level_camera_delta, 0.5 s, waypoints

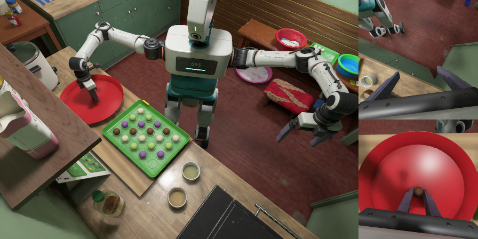R -459 936 728, 0 100 0, 64 0 -77, 33. L 504 718 360, 0 100 0, 99 0 -12, 128. Base. Camera 989, 3 85 53, 100 -4 0

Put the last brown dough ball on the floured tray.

R541440454500499500499 B500500500
